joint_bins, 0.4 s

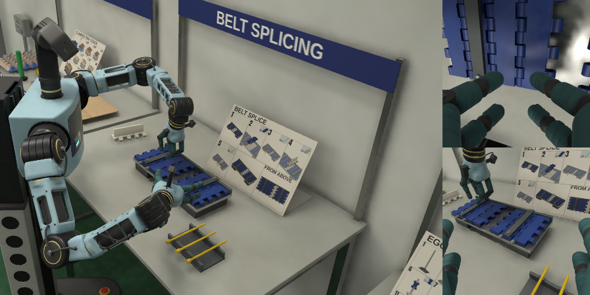R joints 12 35 24 108 108 -94 46, 454 -260 262, 30 92 -26, 94 -34 -11, 112, tips 19 -66 131, 19 66 131, -19 66 131, -19 -66 131. L joints 101 25 -99 94 -76 103 14, 427 112 161, -19 26 -95, 55 -77 -32, 23, tips 18 20 131, 19 -19 131, -19 -20 131, -19 20 131. Torso joints 705. Base. Camera 428 -1336 1003, 12 86 -49, 99 -10 6

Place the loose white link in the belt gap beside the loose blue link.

129 128 127 128 128 128 128 255 128 128 128 128 128 128 128 128 128 128 128 128 128 128 128 127 128 128 127 53 128 128 128 128 128 128 128 128 128 128 128 128 128 82 82 143
